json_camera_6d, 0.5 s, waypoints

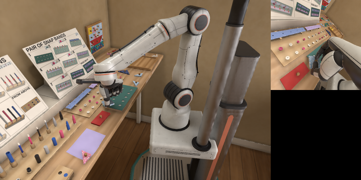R -142 66 976, 0 83 56, -2 -56 83, 0, tips 24 51 154, 26 81 157, 9 61 99, -14 58 88, -31 57 80. Base. Camera 640, 0 -84 -54
{"arm": {"position": [-0.142, 0.066, 0.976], "rotation": [-1.000, 0.012, -0.021, -0.024, -0.562, 0.827], "gripper": 0.000, "thumb": [0.024, 0.051, 0.154], "index": [0.026, 0.081, 0.157], "middle": [0.009, 0.061, 0.099], "ring": [-0.014, 0.058, 0.088], "little": [-0.031, 0.057, 0.080]}, "base": [0.000, 0.000, 0.000]}

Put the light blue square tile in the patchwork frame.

{"arm": {"position": [-0.091, -0.042, 1.141], "rotation": [-0.957, -0.156, 0.244, 0.290, -0.557, 0.779], "gripper": 0.000, "thumb": [0.024, 0.053, 0.153], "index": [0.026, 0.080, 0.156], "middle": [0.009, 0.061, 0.099], "ring": [-0.014, 0.058, 0.087], "little": [-0.030, 0.056, 0.080]}, "base": [0.000, 0.000, 0.000]}
